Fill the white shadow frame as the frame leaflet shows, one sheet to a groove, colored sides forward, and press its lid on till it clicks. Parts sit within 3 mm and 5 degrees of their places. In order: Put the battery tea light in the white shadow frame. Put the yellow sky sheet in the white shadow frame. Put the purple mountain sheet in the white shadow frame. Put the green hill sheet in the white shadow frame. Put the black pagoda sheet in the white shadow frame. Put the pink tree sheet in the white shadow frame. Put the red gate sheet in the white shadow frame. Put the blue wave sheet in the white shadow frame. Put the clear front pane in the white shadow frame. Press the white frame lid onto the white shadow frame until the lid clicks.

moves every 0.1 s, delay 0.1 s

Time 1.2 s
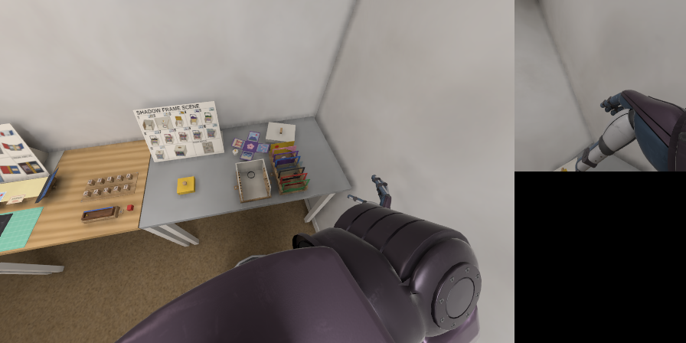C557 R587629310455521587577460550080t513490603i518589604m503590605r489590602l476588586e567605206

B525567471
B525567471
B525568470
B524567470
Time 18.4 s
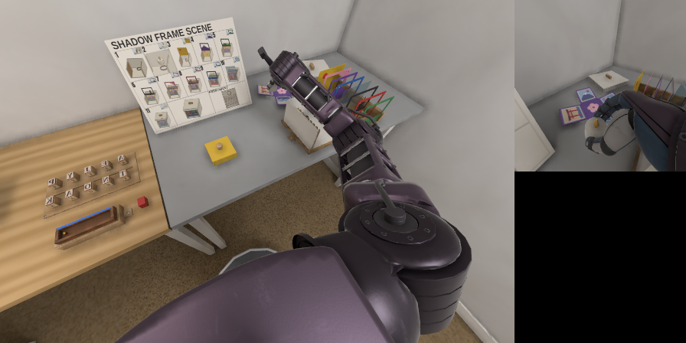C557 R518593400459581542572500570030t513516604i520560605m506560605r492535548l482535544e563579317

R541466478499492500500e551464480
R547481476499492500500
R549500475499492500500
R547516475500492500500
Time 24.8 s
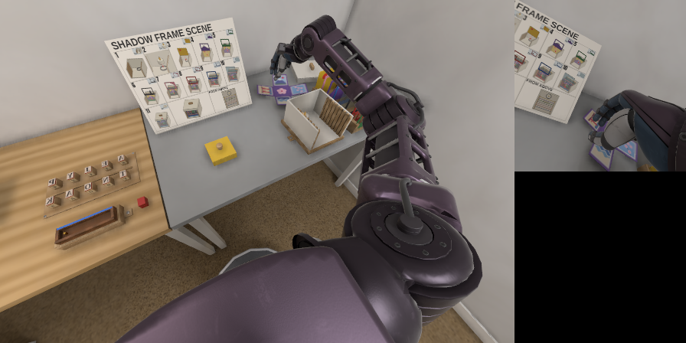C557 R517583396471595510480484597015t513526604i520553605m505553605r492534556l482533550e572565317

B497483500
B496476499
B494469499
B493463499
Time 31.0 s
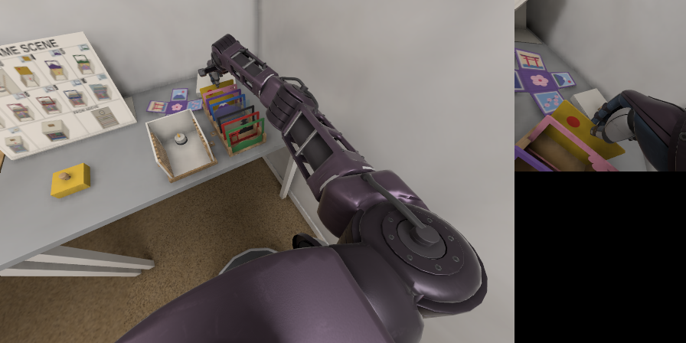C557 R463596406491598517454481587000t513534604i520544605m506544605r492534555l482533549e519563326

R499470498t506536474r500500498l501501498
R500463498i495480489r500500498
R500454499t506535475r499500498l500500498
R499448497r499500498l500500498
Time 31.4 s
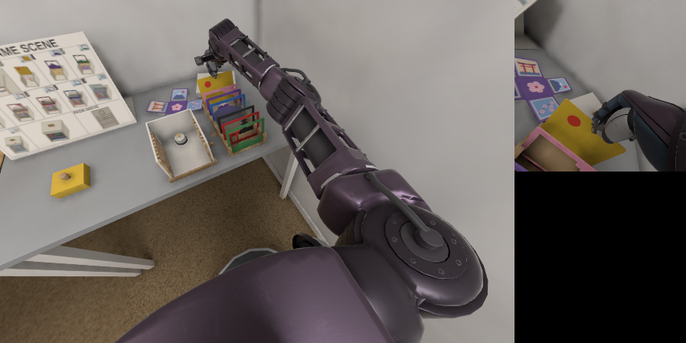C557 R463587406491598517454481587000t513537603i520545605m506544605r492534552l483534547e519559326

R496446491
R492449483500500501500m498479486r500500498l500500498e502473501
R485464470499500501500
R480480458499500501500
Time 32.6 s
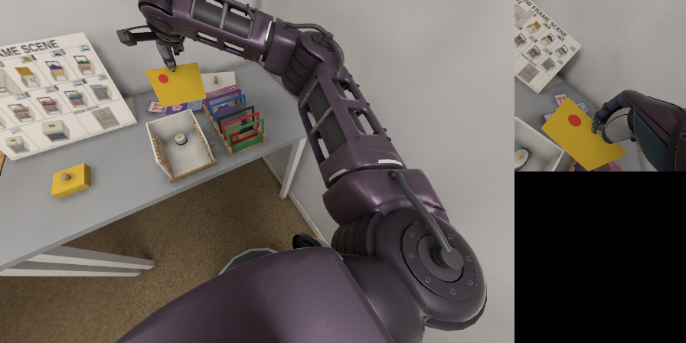C557 R444562368486598515456480587000t513537603i519545605m505544605r492534548l482534543e525541327

R483510462e492478494
R490517478e495488496
R496514491499500500500
hold
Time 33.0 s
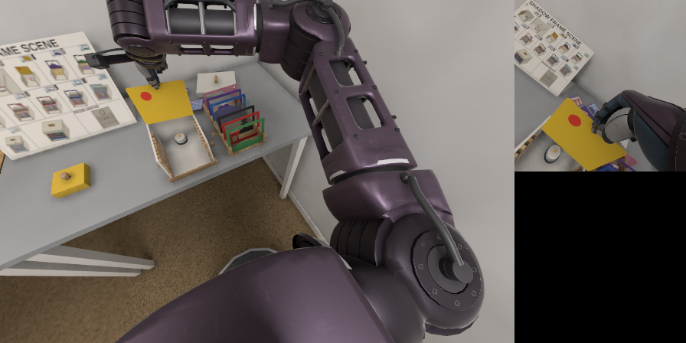C557 R436565352484598514456480587000t513537603i519545605m505544605r492534548l482534543e522532325

hold
hold
hold
R499502498501496502500
R499505498502492503500
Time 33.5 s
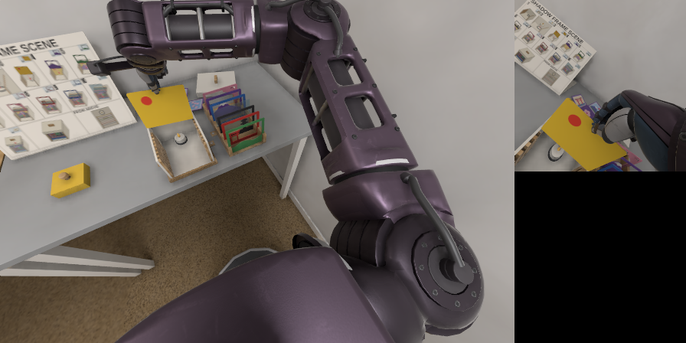C557 R436567351484598513456481588000t513537603i519545605m505544605r492534548l482534543e522531325

R499506498502493502500
R500505499
R499506499t505534476i495479488r500501499l500501499
R499507499
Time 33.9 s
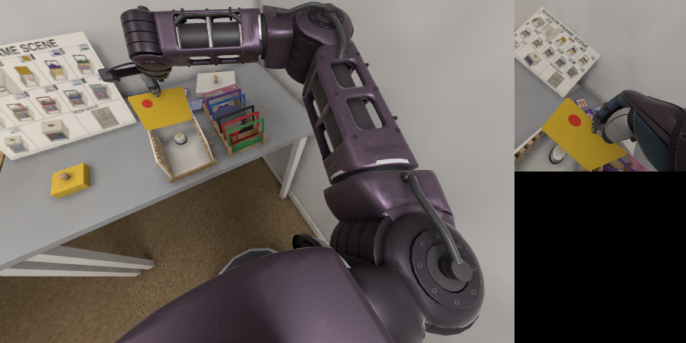C557 R435569351480597513450478584000t513537603i519545605m505544605r492534548l482534543e524534326

R501507499
R502507499
R501509499501500499500
R499511498
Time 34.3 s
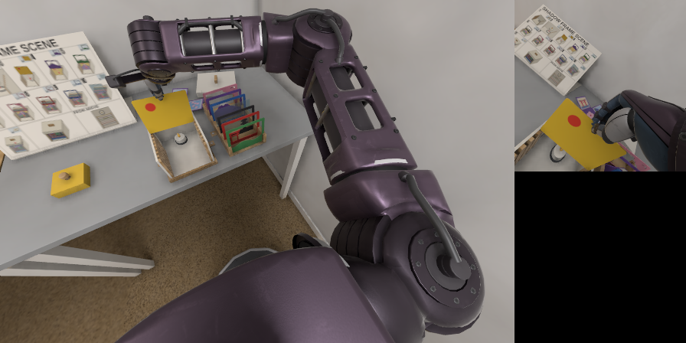C557 R436572351481597513450478584000t513536603i520545605m505544605r492535547l481535542e525535326

R498508498501500499500
hold
hold
hold
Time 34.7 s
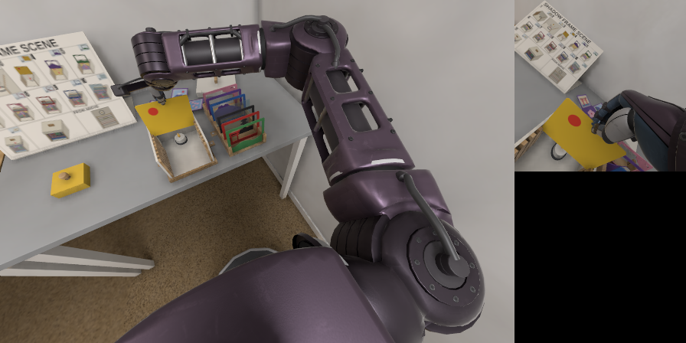C557 R436575351482597514449478583000t513536603i520545605m505544605r492535547l481535542e524537327

R496511496502500496500
R493525495503501493500e483506498
R493538495503501494500e484513499
R496541497502500497500
R499535498
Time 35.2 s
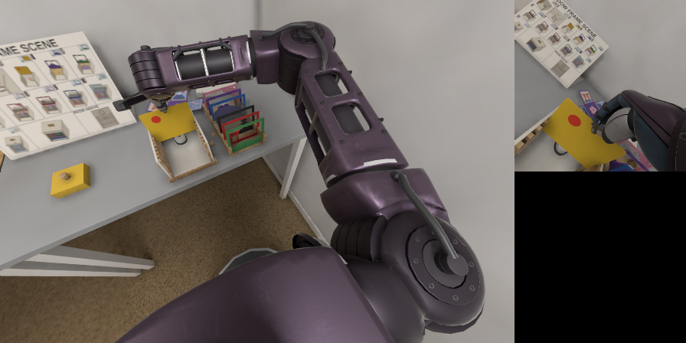C557 R434583350488598517449479583000t513536603i520545605m505544605r492535547l481535542e520539326

R500526498
R499513498500500500500
hold
hold
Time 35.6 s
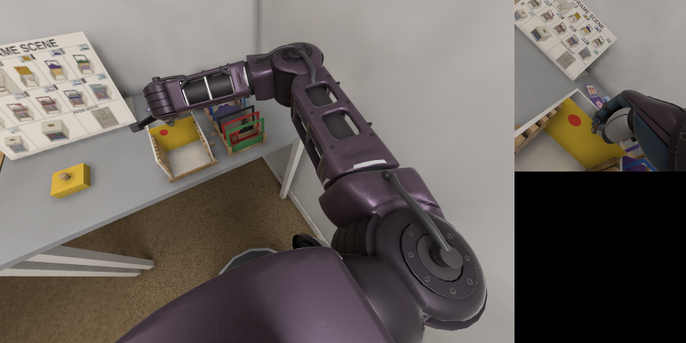C557 R434594350489598518448479583000t513536603i520545605m505544605r492535547l481535542e519546327

hold
R500500499t503528484i496484492m499485491r500501500
Rt501510496i499494498m500494497r500501500
Rt500499500i500501500m500501500r500499500
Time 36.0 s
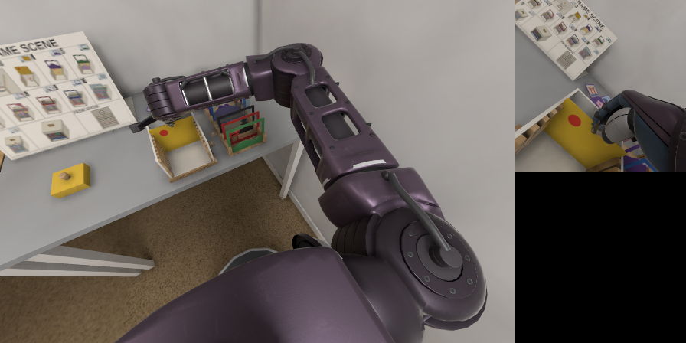C557 R434595350489598518448479583000t513536603i520545605m505544605r492536547l481535542e518546327

R500499498t500497500i501503500m500503500r500499500
Rt500496500i500505500m500505500
Rt500492500i500508500m500508500r500499503l500499503
Rl501497503
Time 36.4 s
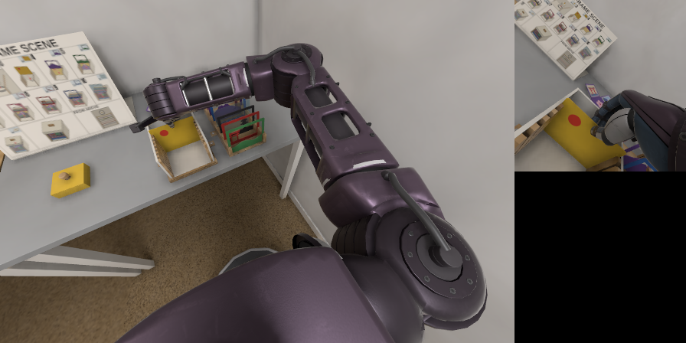C557 R434595350489598518448479583001t513533604i520547605m505547605r492535547l481535542e519546327

Rt500495501i500503500m500504500r500499506l500499504
Rl501498503
R500498498
R500497498r500500502l501499502
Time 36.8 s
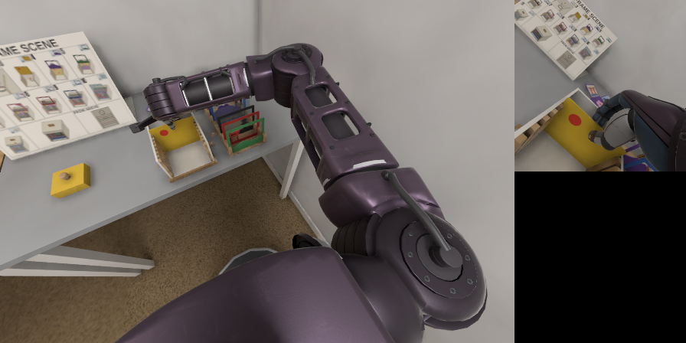C557 R434595350489598518448479583015t513526604i520554605m505553605r492534552l482533546e519546327

R501492497r500500502
R502486497
R507476502l500500501
R513470510500501500500r500500501l500500501e515482501
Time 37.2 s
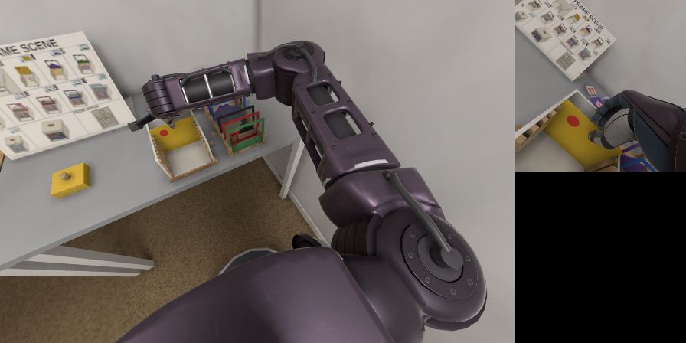C557 R434592349489598518448479583015t513526605i520553605m505553605r492534555l483532548e519545327

R523478524500502499500e523485502
R532490535e529494503
R537500543499502500500l500501501e534501503
R539503544499502500500
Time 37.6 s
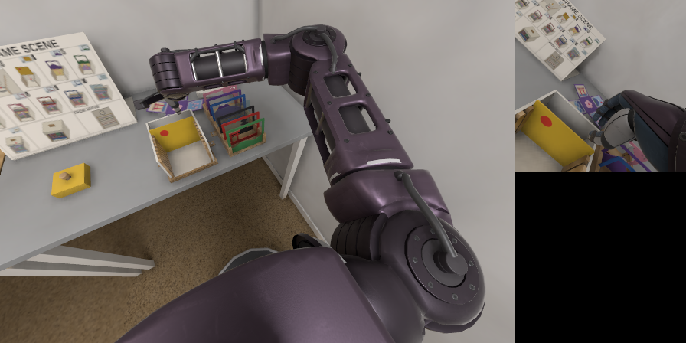C557 R443584358490598518450479584015t513526605i520553605m505553605r492534555l482532549e527540328

R538503544500503500500
R537503543
R537502543500502499500
R537504542500502499500
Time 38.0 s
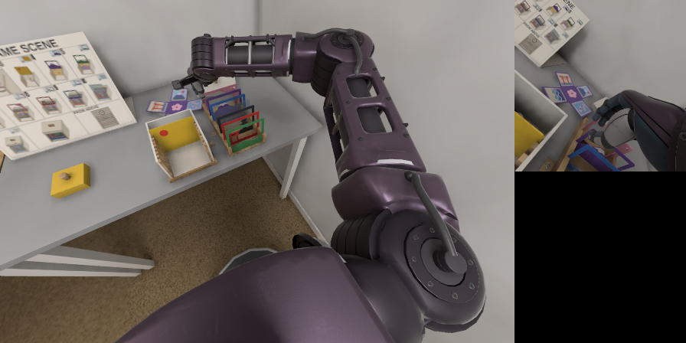C557 R458585375490598517452480585015t513526605i520553605m505553605r492534556l482533550e538542328

R530514534500502500500e511507500
R520523523500502500500
R510525510
R503521502
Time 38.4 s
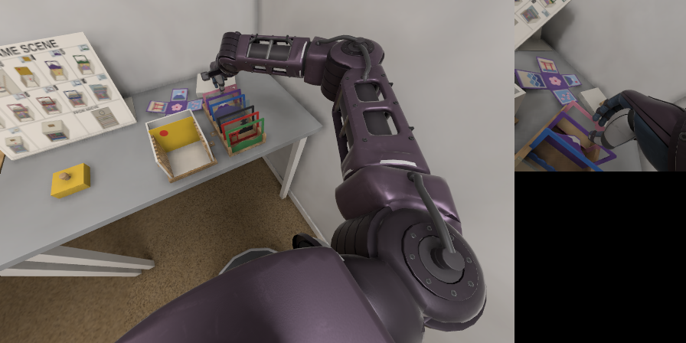C557 R470591389491598517454481587015t513526605i520553605m505553605r492534556l482533550e543545328

R500512499
hold
hold
hold
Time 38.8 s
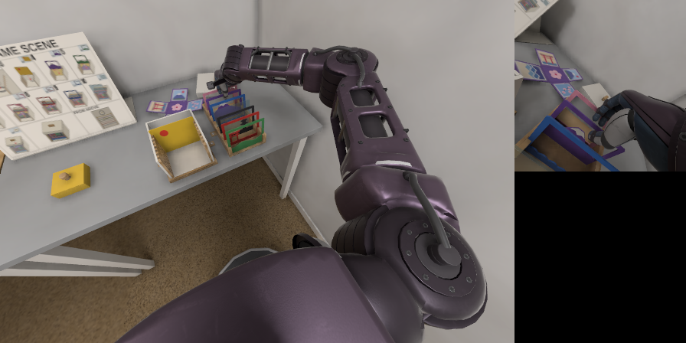C557 R471597390491598517454481587015t513526605i520553605m505553605r492534556l482533550e543548328

Rt500506500i500496500m500495500
hold
Ri500495500m500495500
Rt500505500i500495500m500495500
Rt500505500i500495500m500495500
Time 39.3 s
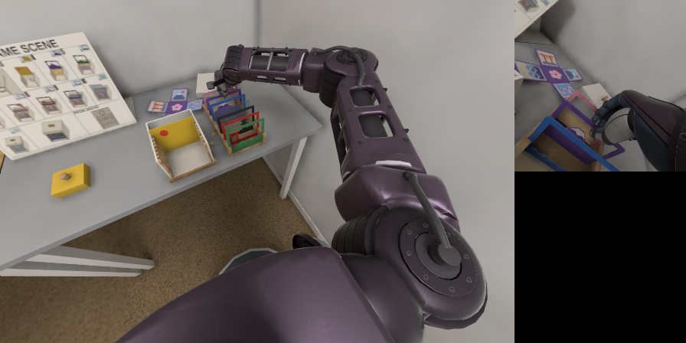C557 R471596390491598517454481587004t513531605i520549605m505548605r492534556l482533550e543548328

Rt500505500i499495500m500495500
Rt500501499i499496500m500499499
Rt502517492i498493496m499492495r500500499l500500499
R500495499t504532481i496486492m499485490r500500497l500500498
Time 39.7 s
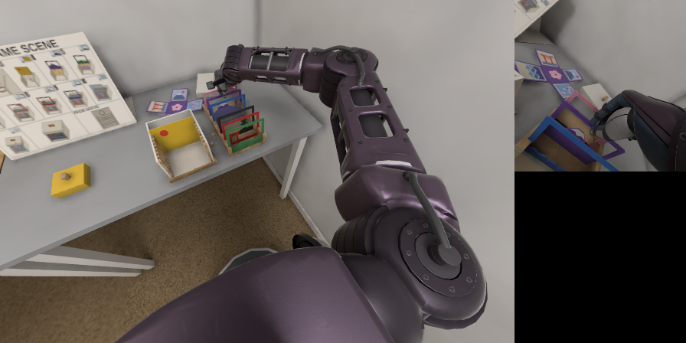C557 R471596390491598517454481587000t513533605i520545606m505545606r492534556l482533550e543548328

R500486499t507541471i495481488m498480487
R500474499t507538473i497480489l501500498
R499465499m499480487r500500498l501500498
R499456499r500500498
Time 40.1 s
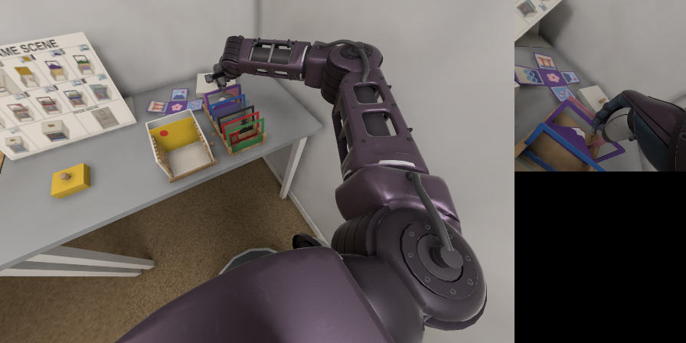C557 R471592390491598517454481587000t513537603i518545605m505545605r492534553l482533548e544546328

R499448499r500500498l500500498e499475497
R496445494e497472496
R489446485500500501500t505536474r500500498l500500498e495471495
R480458473499500501500
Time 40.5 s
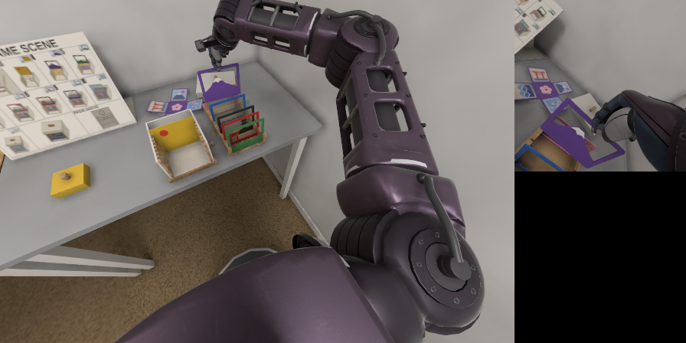C557 R470571389491598517454481587000t513537603i519545605m505545605r492533551l482533546e543537327

R472475462499500502500
R467490456499500502500r499501498l500501498
R464497453499500502500
R464499452498500502500
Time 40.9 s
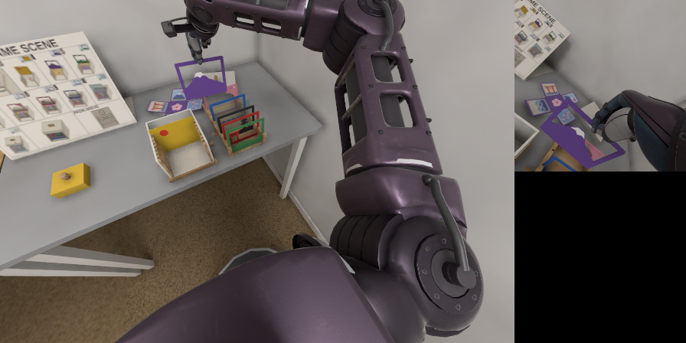C557 R459561375488598516455481587000t513537603i519545605m505545605r492534548l482534544e540530325

R463500451498500502500e478490497
R464500452499500502500
R464500452499499502500t505536475m498480486r500501499l500501500e473486494
R470506459499499502500e476489494
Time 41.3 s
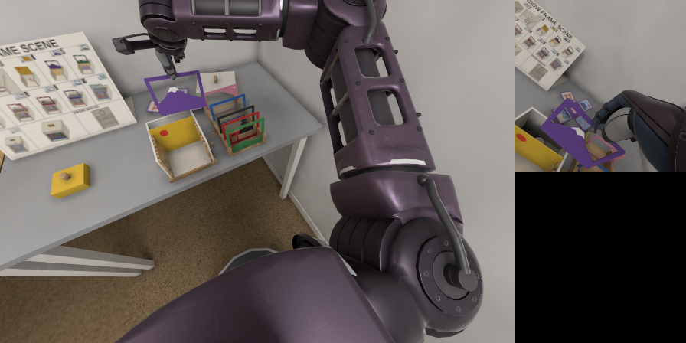C557 R445562356486598514456481588000t513537603i519545605m505545605r491534548l482534543e531527325

R480515473499500502500e483495496
R490516486
R496510494
hold
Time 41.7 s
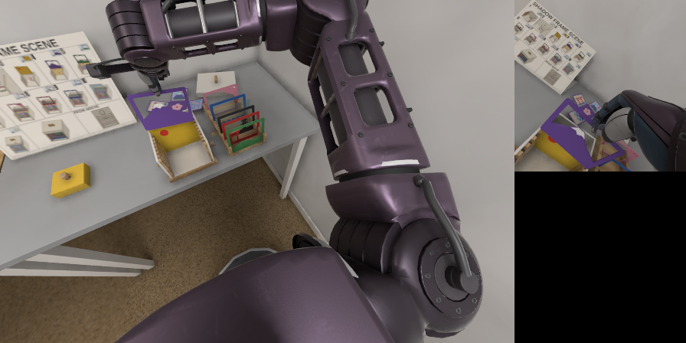C557 R438566347483598513456481588000t513537603i519545605m505545605r491535547l482535543e524524323

hold
hold
R499502499501497500500
R499504500503494500500
R499506500
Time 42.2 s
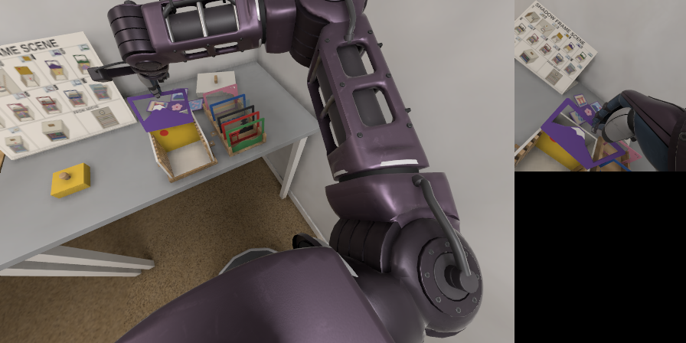C557 R437567347483598513454480586000t513537603i519545605m505545605r491535547l482535543e524525324

R500506499
R500506498
R500507499
R501507500
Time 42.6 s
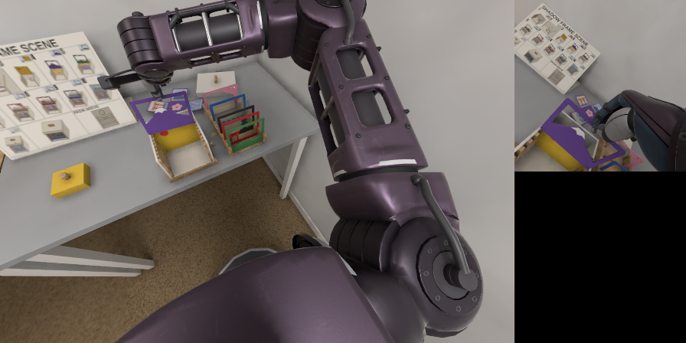C557 R437570347483597515451479585000t513537603i519545605m505545605r491535547l482535543e525527324

R502507500t504536475r500501500
R501508499501500499500
R499511498501500498500
hold
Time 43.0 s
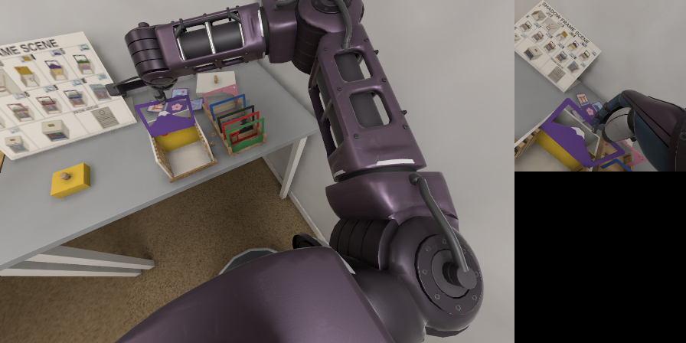C557 R438573348483597515451479585000t513537603i519545605m505545605r492536547l482535543e525528325

R498503498
hold
hold
hold
R496512497502500496500t504535476
